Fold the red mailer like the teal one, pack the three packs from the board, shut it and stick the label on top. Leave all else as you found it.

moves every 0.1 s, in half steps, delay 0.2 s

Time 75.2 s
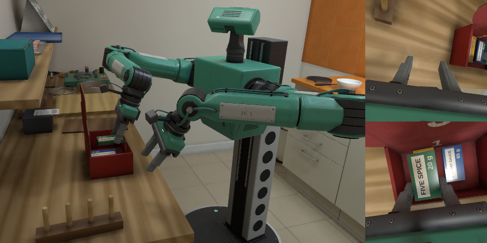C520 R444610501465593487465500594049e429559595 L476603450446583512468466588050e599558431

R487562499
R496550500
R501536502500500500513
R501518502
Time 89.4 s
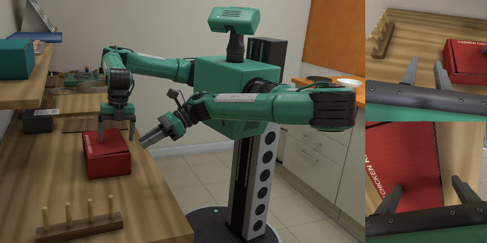C520 R443615510494600498594507534095e426560602 L470598469417547470470508595031e588554431

hold
hold
hold
L499498503
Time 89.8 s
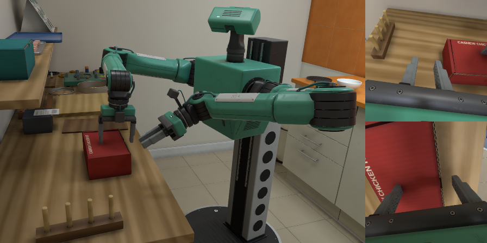C520 R443616510492600497594508534095e426560602 L470598470417547470470508595031e588554431

hold
L498498504
hold
hold
hold
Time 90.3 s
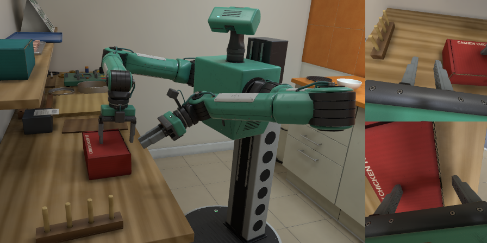C520 R443616510492600497594508534094e426560602 L470598470417547470470508595031e587553431

R503500505
R503486505503500493478
R502468503
R502450503501500497470
R502444503
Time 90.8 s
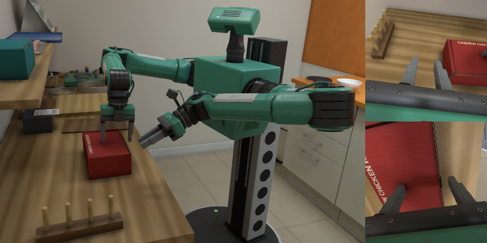C520 R444613510495600498594506534073e426559602 L469598470417547470470507595031e588554431

R499444503500500500478
R499446503
R501450502
R502470503
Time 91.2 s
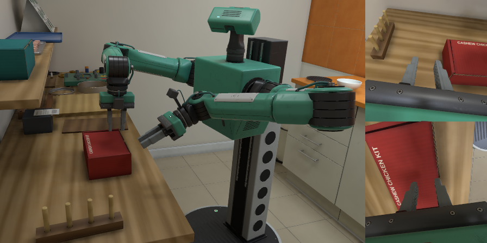C520 R444602510495600498594506534030e428553602 L470598470417547470470508595031e588553431

hold
R499498503
hold
hold
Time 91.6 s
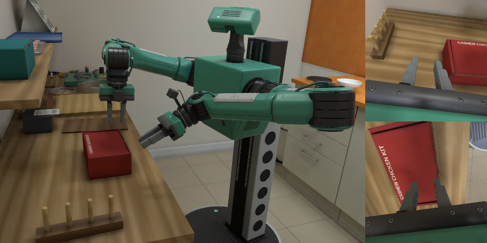C520 R444598510495600498594505534030e428552602 L470598470417547470470508595031e588553431

R504500502497500499500
R506502501495500496500e499500506
R504504500493502493500e496502509
R506506498490504488500e493504516
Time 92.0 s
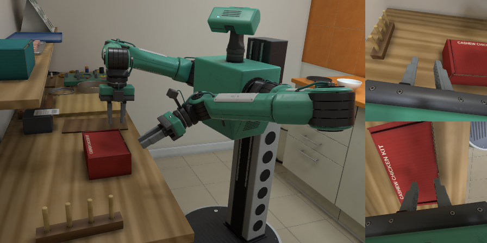C520 R444598510496600497594505534030e428551603 L470598470417547470470508595031e588554431

R510510496485504484500e491506520
R514510496481504481500e488512526
R517508494478506476500e485516533
R518506491475510471500e486514537
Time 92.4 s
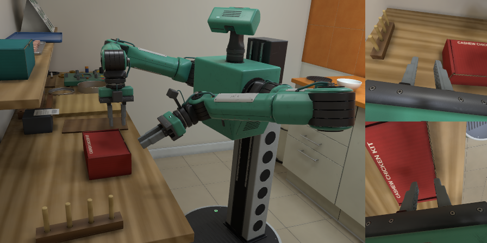C520 R446600509507599486595498531030e426552608 L470598470417547470470508595031e588554431

R520502490471512469500e486516545
R518496491469516465500e484522550
R515488490467520462500e485522555
R510482489464524461500e486520561
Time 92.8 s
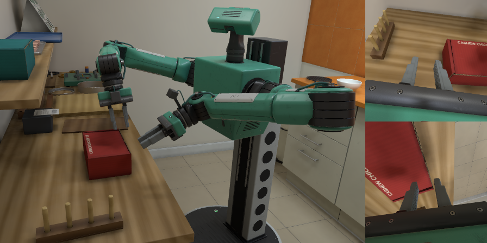C520 R450601506526590465595482525030e423555618 L470598470417547470470508595031e588554431

R502474492463528460500e487526562
R490466495461532456500e489530569
R477460498460536455500e493526571
R463456505461542453500e495530571
